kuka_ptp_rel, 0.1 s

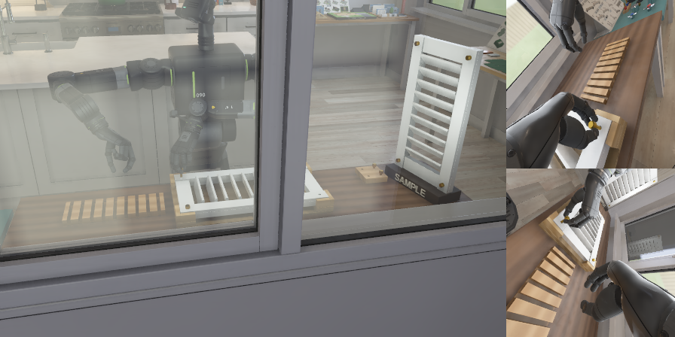R joints 68 85 -63 106 112 -54 -73, 457 -382 942, 41 -10 -91, 23 97 0, 23, tips 15 28 125, 24 65 125, 6 66 126, -10 40 66, -22 39 59. L joints 84 1 -95 108 42 -73 70, 357 -171 867, 4 -1 -100, -73 68 -4, 8, tips 14 -35 124, 24 -59 125, 6 -59 125, -10 -43 56, -22 -42 51. Torso joints 255. Base. Camera 1936 -357 1653, -86 25 -45, 27 96 1

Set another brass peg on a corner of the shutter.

R: GRIP(23.1)
L: PTP_REL {A1 -0.22, A2 0.05, A3 -0.18, A4 -0.08, A5 -0.27, A6 0.16, A7 0.01}
L: GRIP(0.0)
